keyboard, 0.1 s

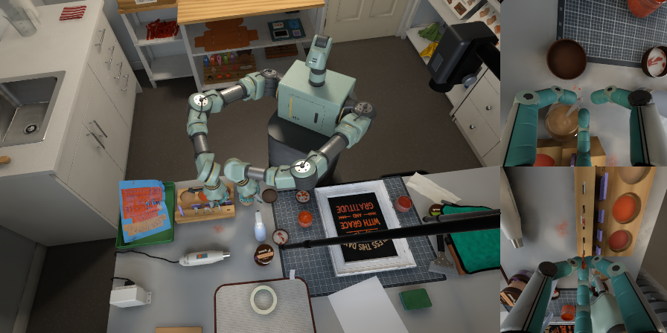R -207 1129 548, 0 100 0, 42 0 91, 0, tips 0 -9 146, 7 3 146, -7 3 147. L -51 1224 600, 34 93 -11, 62 -31 -72, 24, tips 0 20 133, 17 -10 132, -17 -10 132. Base. Camera 1280, -6 84 53, 100 7 0

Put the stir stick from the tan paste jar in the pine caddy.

L> x1
